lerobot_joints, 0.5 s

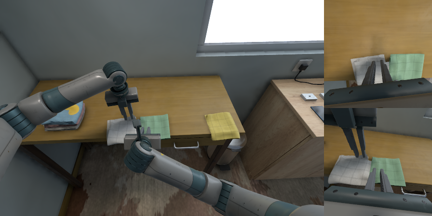R joints 21 3 -63 118 -26 -101 -123, 533 50 880, 77 -1 -64, -3 -100 -1, 15. L joints 63 30 -71 98 66 -95 70, 614 134 882, 4 -3 -100, 13 -99 4, 19. Torso joints 766. Base. Head -3 49. Camera 134 -3 1489, 66 -3 -75, -5 -100 0
{"right_j1.pos": 21.4, "right_j2.pos": 2.9, "right_j3.pos": -63.1, "right_j4.pos": 118.0, "right_j5.pos": -25.5, "right_j6.pos": -100.8, "right_j7.pos": -123.0, "right_grip.pos": 12, "left_j1.pos": 62.6, "left_j2.pos": 29.7, "left_j3.pos": -71.0, "left_j4.pos": 97.7, "left_j5.pos": 65.9, "left_j6.pos": -94.6, "left_j7.pos": 69.9, "left_grip.pos": 15, "t1.pos": 766.4, "forward.pos": 0.0, "left.pos": 0.0, "turn_left.pos": 0.0, "pan.pos": -2.9, "tilt.pos": 48.7}

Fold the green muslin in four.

{"right_j1.pos": 21.5, "right_j2.pos": 2.8, "right_j3.pos": -63.0, "right_j4.pos": 116.1, "right_j5.pos": -25.2, "right_j6.pos": -98.8, "right_j7.pos": -122.2, "right_grip.pos": 12, "left_j1.pos": 62.6, "left_j2.pos": 28.7, "left_j3.pos": -72.2, "left_j4.pos": 97.1, "left_j5.pos": 64.5, "left_j6.pos": -95.3, "left_j7.pos": 70.7, "left_grip.pos": 15, "t1.pos": 766.4, "forward.pos": 0.2, "left.pos": 0.0, "turn_left.pos": 0.0, "pan.pos": -2.9, "tilt.pos": 48.7}
